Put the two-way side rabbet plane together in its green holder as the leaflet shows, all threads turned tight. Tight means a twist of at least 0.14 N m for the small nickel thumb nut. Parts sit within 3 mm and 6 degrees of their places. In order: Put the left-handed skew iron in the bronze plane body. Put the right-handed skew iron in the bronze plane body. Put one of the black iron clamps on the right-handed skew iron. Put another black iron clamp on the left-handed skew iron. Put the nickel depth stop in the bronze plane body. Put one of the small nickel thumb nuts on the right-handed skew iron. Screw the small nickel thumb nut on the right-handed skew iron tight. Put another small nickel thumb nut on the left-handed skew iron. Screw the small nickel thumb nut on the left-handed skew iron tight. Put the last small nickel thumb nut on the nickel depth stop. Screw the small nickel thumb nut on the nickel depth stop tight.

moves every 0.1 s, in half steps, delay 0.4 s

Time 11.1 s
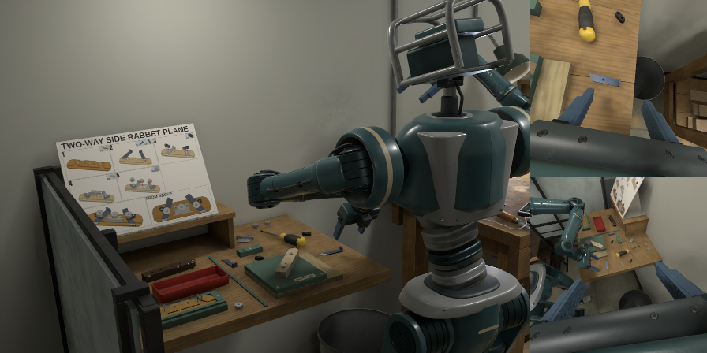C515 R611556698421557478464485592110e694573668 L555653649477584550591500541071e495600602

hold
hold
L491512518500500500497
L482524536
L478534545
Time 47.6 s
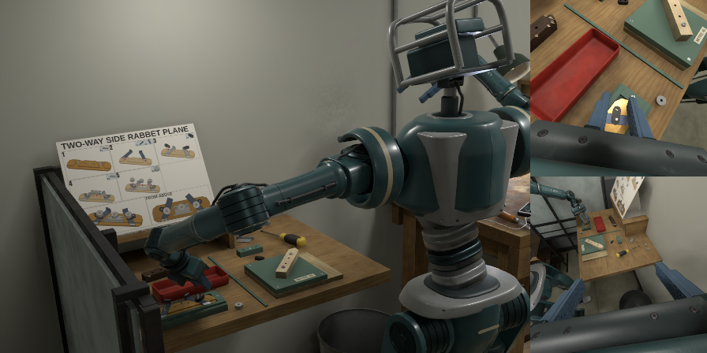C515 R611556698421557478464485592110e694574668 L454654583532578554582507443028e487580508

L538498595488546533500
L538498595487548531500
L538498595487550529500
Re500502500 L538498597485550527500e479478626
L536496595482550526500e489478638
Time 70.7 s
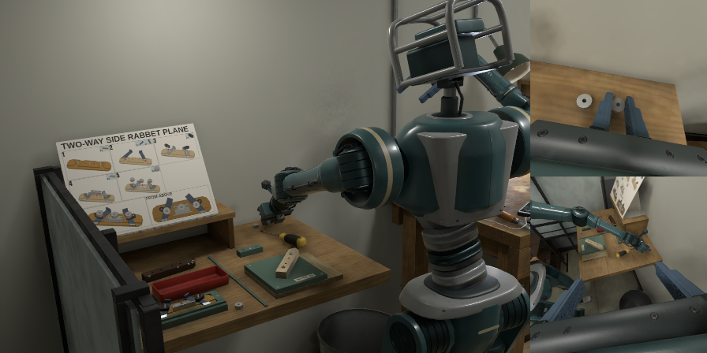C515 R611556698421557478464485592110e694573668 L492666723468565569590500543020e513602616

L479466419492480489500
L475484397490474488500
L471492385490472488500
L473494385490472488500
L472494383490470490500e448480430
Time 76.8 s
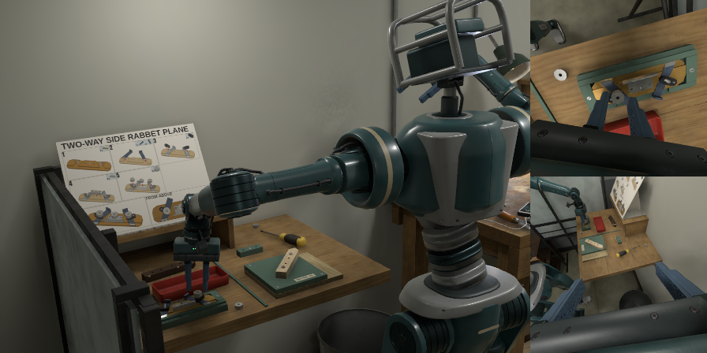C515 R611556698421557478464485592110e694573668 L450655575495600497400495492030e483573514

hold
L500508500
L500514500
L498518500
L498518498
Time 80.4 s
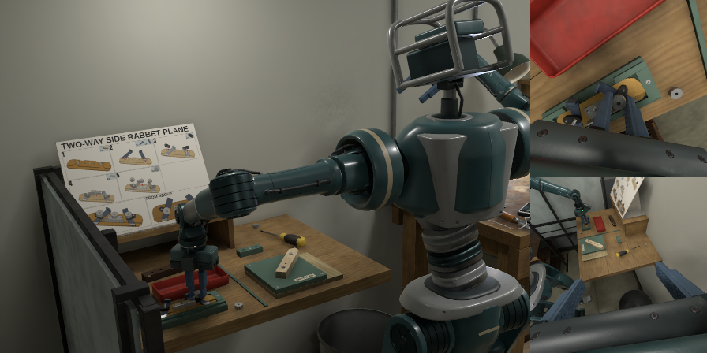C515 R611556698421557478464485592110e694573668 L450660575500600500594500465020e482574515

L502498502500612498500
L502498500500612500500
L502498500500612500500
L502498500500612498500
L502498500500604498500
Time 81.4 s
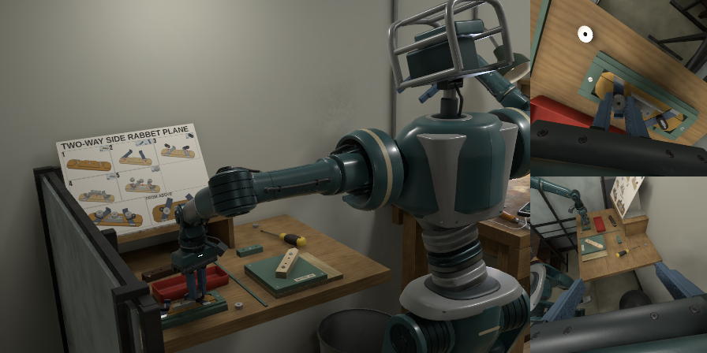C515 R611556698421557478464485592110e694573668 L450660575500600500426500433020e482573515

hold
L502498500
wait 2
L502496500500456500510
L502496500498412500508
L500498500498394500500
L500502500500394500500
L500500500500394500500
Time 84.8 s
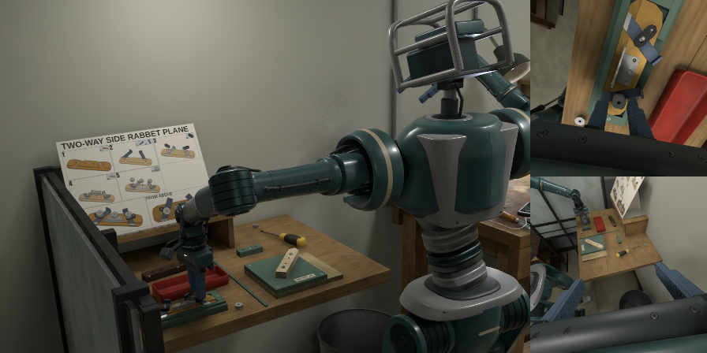C515 R611556698421557478464485592110e694573668 L450659575500600500435500576028e482573515

hold
L500500500500500500500
L500500500502554500500
L500500500500592500500e501504496
L500500500500610500500
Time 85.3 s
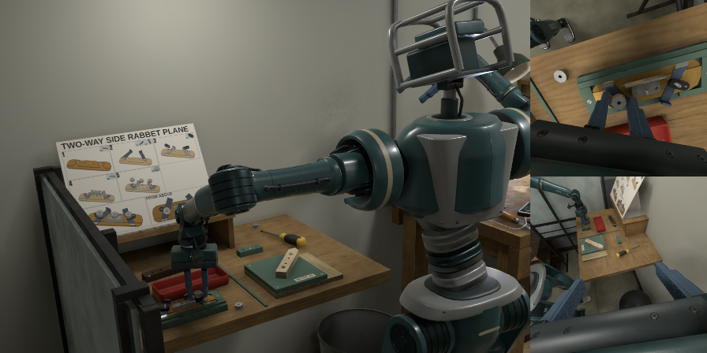C515 R611556698421557478464485592110e694573668 L450659575500600500400500490028e482572515

L500500500500612500500
L500500500500612500500
L500500500500612500500
L500500500500610498500
L500500500500610498500
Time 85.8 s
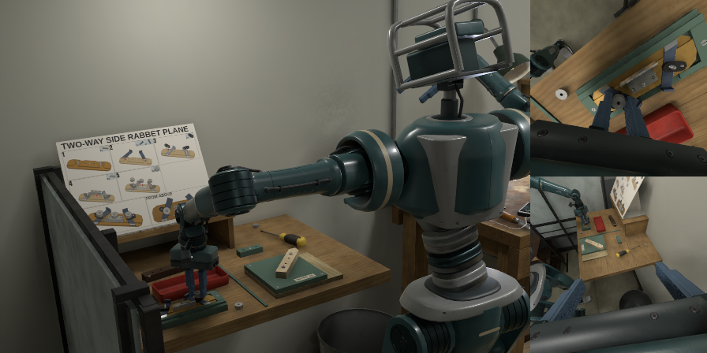C515 R611556698421557478464485592110e694574668 L450659575500600500408500540020e482573515

L500500500500612500500
L500500500502612500500
L500500500500612498500e499506496
L500500500500612498500
L500500502500612500500
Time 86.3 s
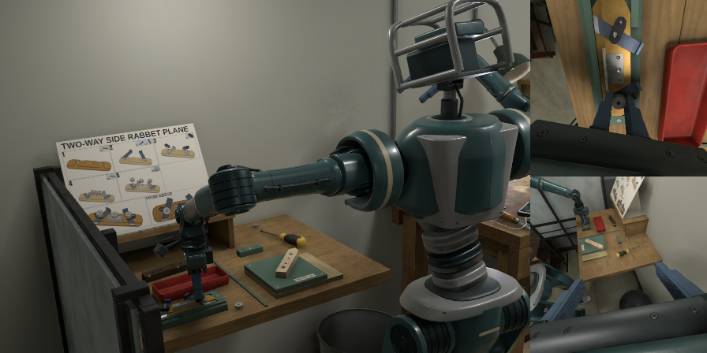C515 R611556698421557478464485592110e694574668 L450659575500600500487500599019e482572515

L500500500502612500500
L500500500502612498500
L502500500500612500500
L502500500500612500500
L502500500500612498500
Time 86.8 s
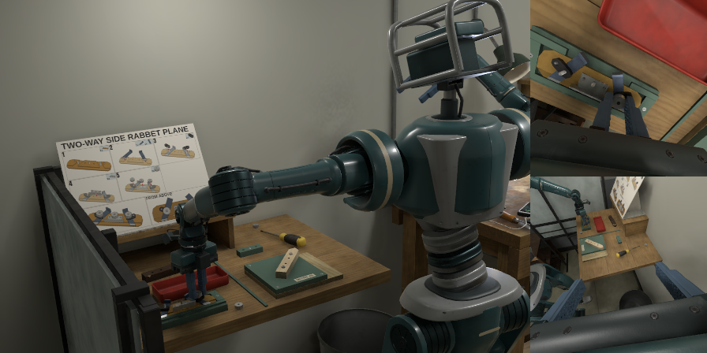C515 R611556698421557478464485592110e694574668 L450659575500600500578501562019e482573515

L502498500500612498500
L502498500500612498500
L502498502500612498500
L500498502500612498500e500506498
L500498502500612498500
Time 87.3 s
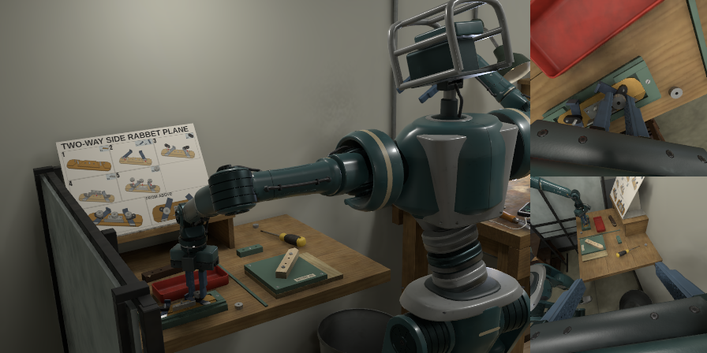C515 R611556698421557478464485592110e694574668 L450659575499600500594500465019e482572515

L502498502500610498500
L502500500502610500500
L502500500502612500500
L502498500500614498500
L500498502498604498500
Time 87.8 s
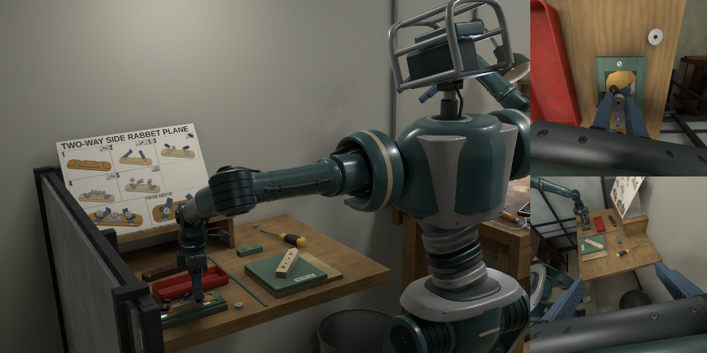C515 R611556698421557478464485592110e694574668 L450659575500600500517500401019e482573515

L500498502500564500500
L500498502500526500500
hold
hold
L502498500500456500510
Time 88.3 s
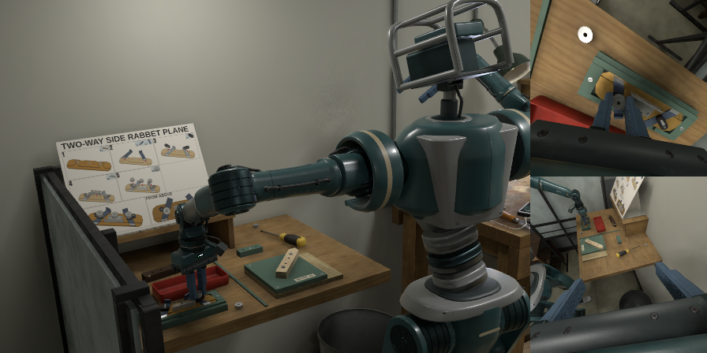C515 R611556698421557478464485592110e694574668 L450659575500600500426500433019e482572515

L502498500500412500508
L500498500500394500500
L500500498500392502500
L500502500500394502500
L500500500500394500500
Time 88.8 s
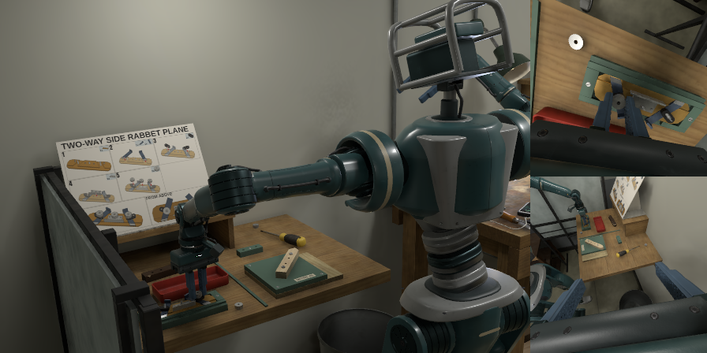C515 R611556698421557478464485592110e694574668 L450659575500600500426500433021e482572516

L500500500500394500500
L500500500500394500500
L500500500500394500500
L500500500500394500500
L500500500500396500500e500506498
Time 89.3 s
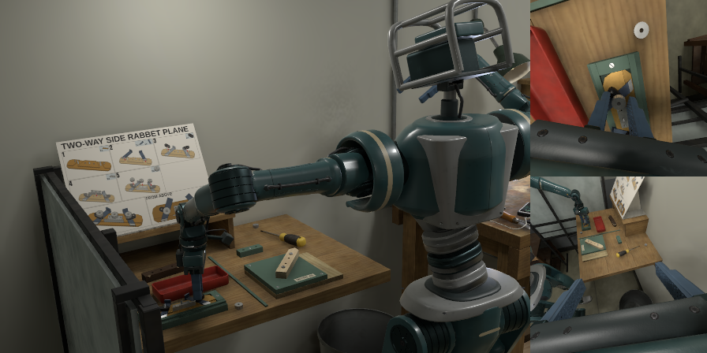C515 R611556698421557478464485592110e694574668 L450659575500600500514500401027e482572516

L500500500500394500500
L498500500500394500500
L500500498498394500500
L500500500498394500500
L500500500500394500500
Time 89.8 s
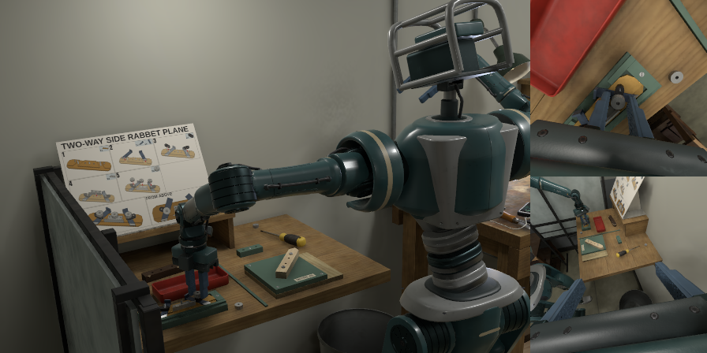C515 R611556698421557478464485592110e694574668 L450659575500600500590500457027e482572515

L500500500500394502500
L500500500498394502500
L500500500500394500500
L500500500500392500500
L500500500500394500500
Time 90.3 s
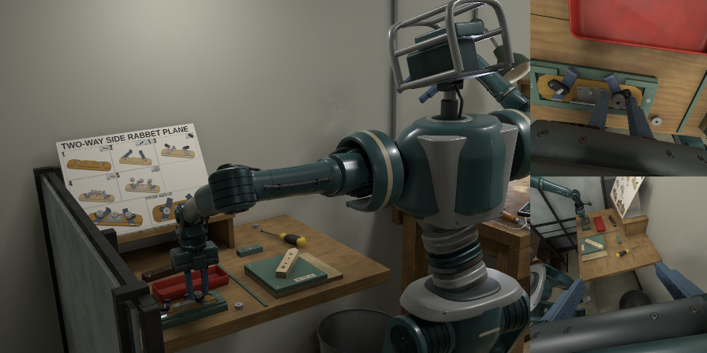C515 R611556698421557478464485592110e694574668 L450659575500600500586500551027e482572516

L500500500500396500500e500506498
L500500500500394500500
L500500500500394500500
L500500500498392500500
L500500500498394500500
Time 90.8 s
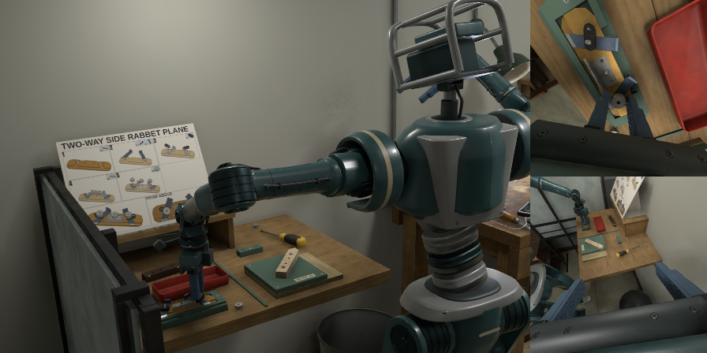C515 R611556698421557478464485592110e694574669 L450659575500600500506500600027e482571516

L500500500500394500500
L500500500500396500500
L500500500500396500500
L500500500500404500473
L500500500
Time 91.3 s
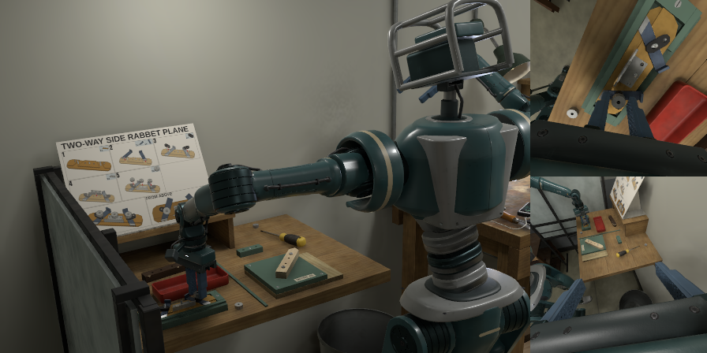C515 R611556698421557478464485592110e694574669 L450659575500600500420500560027e482572516

L500500500500500500500
L500500500500554500500
L500500500500592500500e500506498
L500500500500608500500
L500500500500612500500
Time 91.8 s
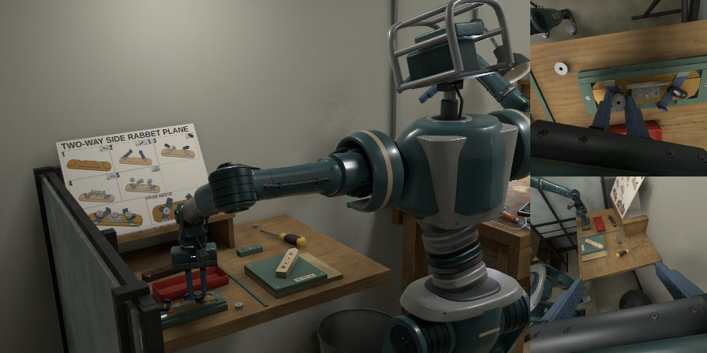C515 R611556698421557478464485592110e694574669 L450659575500600500401500484020e482571516

L500500500500612500500
L500500500500612500500
L500500500500612500500
L500500500500612500500
L500500500500610498500
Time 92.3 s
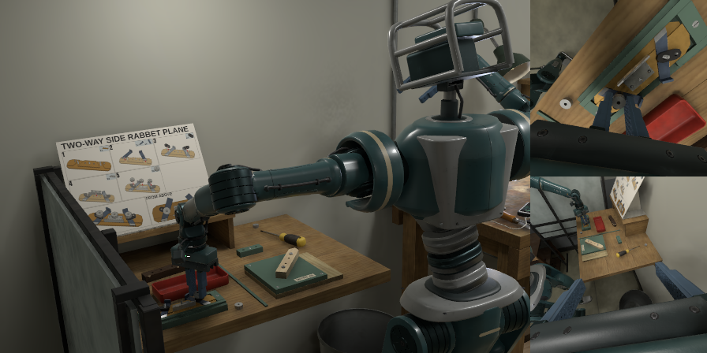C515 R611556698421557478464485592110e694574669 L450659575500600500418500557020e482572516

L500500500500614498500
L500500502500614500500
L500500502502612500500e501506494
L500500502502612500500
L500500502502610500500
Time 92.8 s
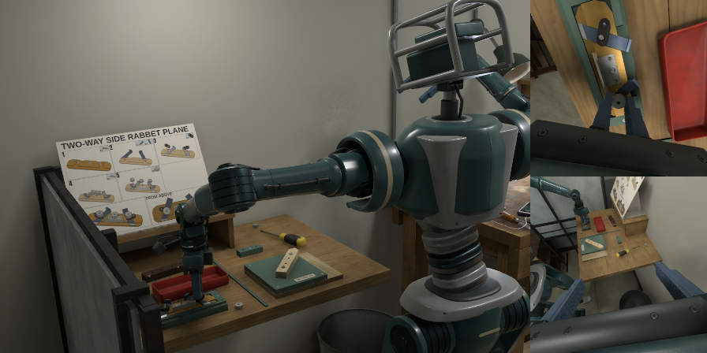C515 R611556698421557478464485592110e694574669 L450659575500600500506500600020e482571516

L502500500500610498500
L502500500500612498500
L502500500500612498500
L502500500500612498500
L502500500500612498500
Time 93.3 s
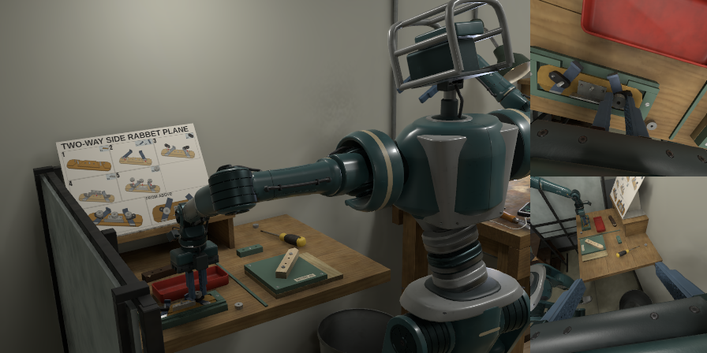C515 R611556698421557478464485592110e694574668 L450659575499600500589501545020e482572515

L502500500500612498500
L502500500500612498500
L502500500500612498500
L502500500500612498500
L502500500500612498500
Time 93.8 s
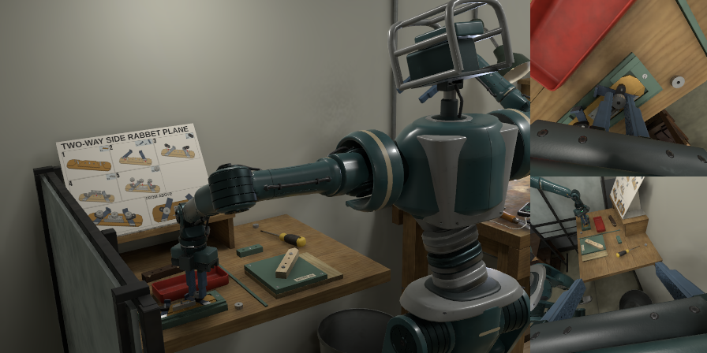C515 R611556698421557478464485592110e694574668 L450659575499600500585501447020e482572515

L502500500498612498500e498508500
L502500500498612498500
L502500500500610500500
L502500500500604500500
L502500500498566500500
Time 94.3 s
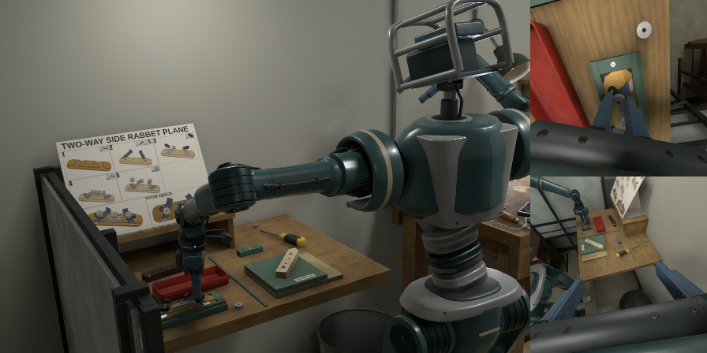C515 R611556698421557478464485592110e694574668 L450659575500600501498501400020e482571516

L500498500498526500500
hold
hold
L500498500500452500510
L500498500500406500508
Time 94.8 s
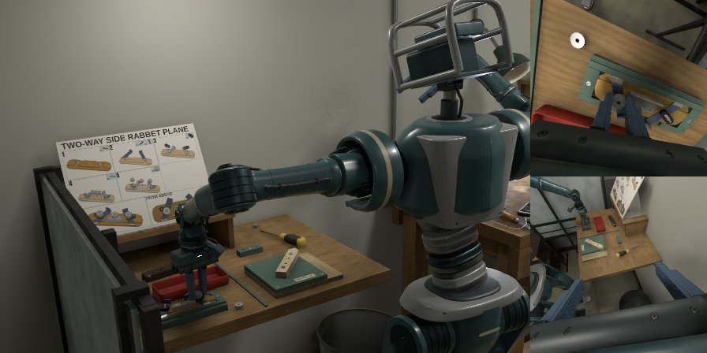C515 R611556698421557478464485592110e694574668 L450659575500600500421500439020e482572515

L500500500500388500500
L500500500498386500500
L500500500498386500500
L500500500500388500500
L500500500500388502500e501508494
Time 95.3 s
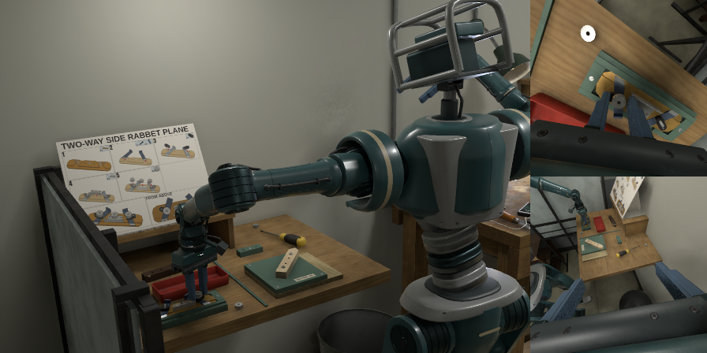C515 R611556698421557478464485592110e694574668 L450659575500600500443500418028e482571516

L500500500500388502500
L500500502500386500500
L500502498500384500500
L500500500500386500500
L500498500500386500500
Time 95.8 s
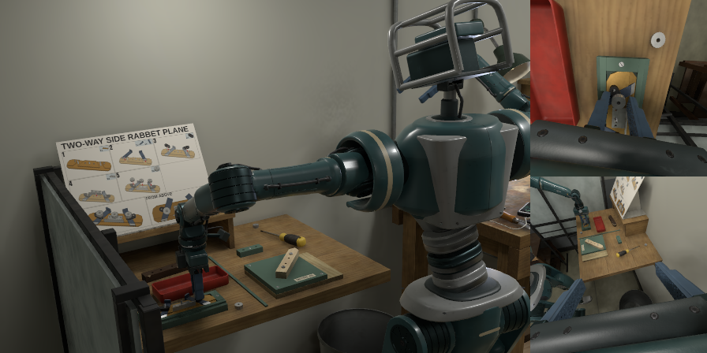C515 R611556698421557478464485592110e694574668 L450659575500600500542500409028e482572515

L500500500500386500500
L500500500500388500500
L500500500500388500500
L500500500498386500500
L500500500498388500500
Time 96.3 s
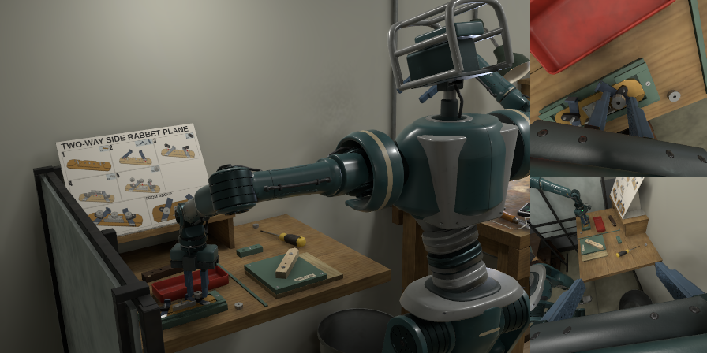C515 R611556698421557478464485592110e694574668 L450659575500600500600500492028e482572515

L500500500500388502500
L500500500500386502500
L500500500500386500500
L500500500500386500500
L500500500500386500500e500506498
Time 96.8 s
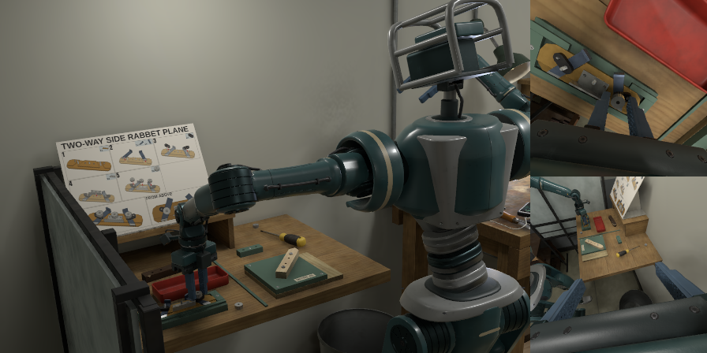C515 R611556698421557478464485592110e694574668 L450659575500600500558500582028e482572516

L500500500498386500500
L500500502500388500500
L500500500500386500500
L500500500500386500500
L500500498498386500500
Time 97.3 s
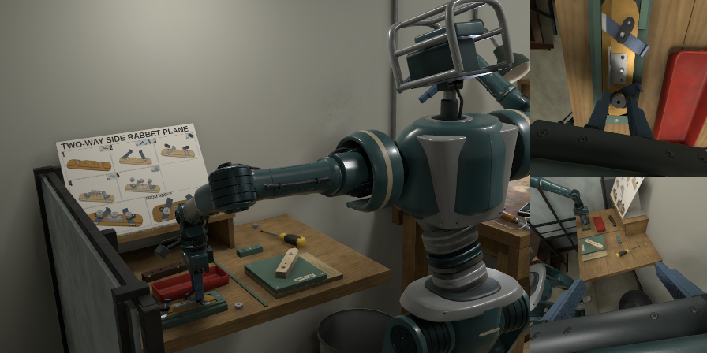C515 R611556698421557478464485592110e694574668 L450659575500600500458500591028e482571515

L500500500500396500472
L500500500500444500500
L500500500500498500500
L502500500500554500500
L502500500500592500500
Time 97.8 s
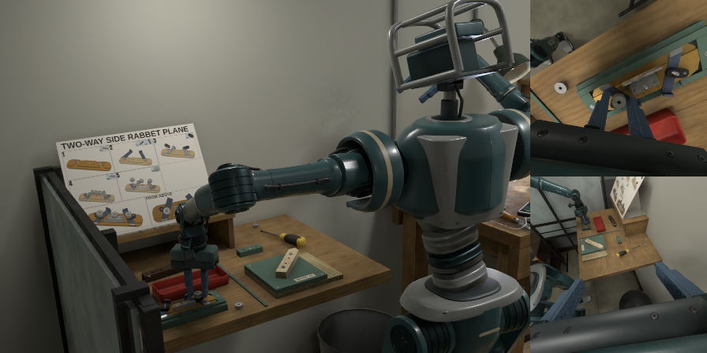C515 R611556698421557478464485592110e694574668 L450659575500600500400500509028e482572516

L500500500500610500500
L500500500500612500500e500506498
L500500500500614500500
L500500500500612498500
L500500500500612498500
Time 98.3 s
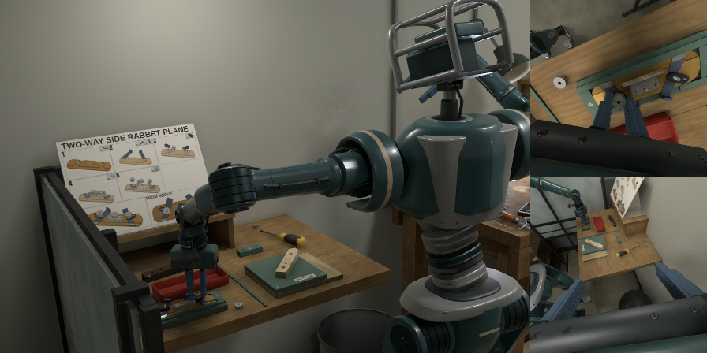C515 R611556698421557478464485592110e694574668 L450659575500600500402500520020e482571516

L500500500500610500500
L500500500500612500500
L500500500500612500500
L500500502500612500500
L500500502500612500500
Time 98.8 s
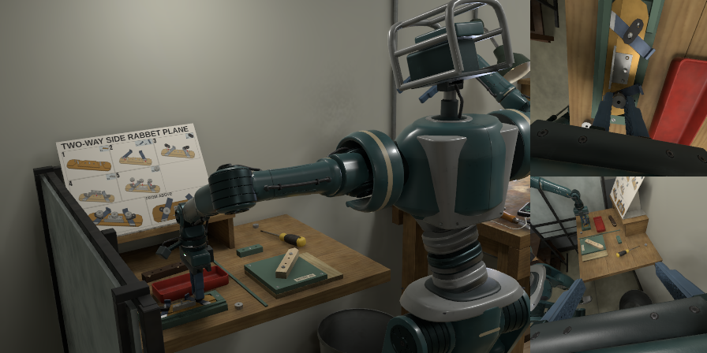C515 R611556698421557478464485592110e694574669 L450659575500600500467500594020e482572516

L500500502500614498500
L500500502500612498500e499510496
L500500502500612500500
L500500502502612500500
L500500502502612498500
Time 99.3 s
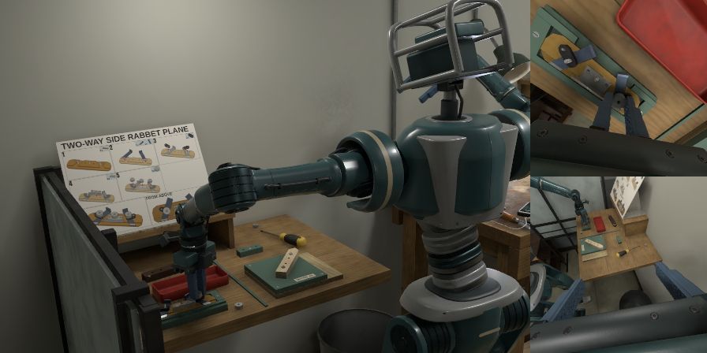C515 R611556698421557478464485592110e694574669 L450659575500600500564500577020e482571516

L500500502500612498500
L502500502500614498500
L502500502500612498500
L502500502500610498500
L502500502500612498500
